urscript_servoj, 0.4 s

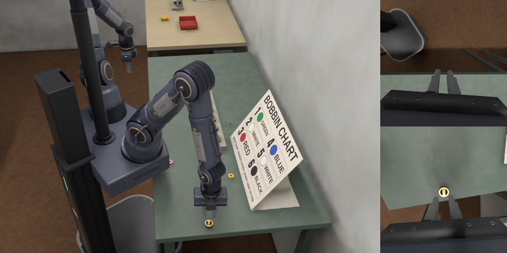R joints 64 19 -15 127 3 15 46, 126 -485 72, 0 0 -100, 81 -59 0, 22. L joints 43 12 10 121 -30 40 -46, 311 398 163, 0 0 -100, 58 82 0, 15. Torso joints 581. Base. Camera -406 -1085 1155, 45 61 -65, 80 -59 0
servoj([1.1133, 0.3398, -0.2641, 2.2082, 0.0542, 0.2639, 0.7991]) # right
rq_move(205) # right
servoj([0.7523, 0.2123, 0.1826, 2.1086, -0.5283, 0.6922, -0.8076]) # left
rq_move(220) # left
set_torso([0.581])
set_base([0.000, 0.000, 0.0000])

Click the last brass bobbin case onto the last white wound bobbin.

servoj([1.1286, 0.3939, -0.2477, 2.1996, 0.0786, 0.2191, 0.8026]) # right
servoj([0.7518, 0.2120, 0.1826, 2.1089, -0.5287, 0.6923, -0.8067]) # left
set_base([0.000, 0.000, 0.0002])
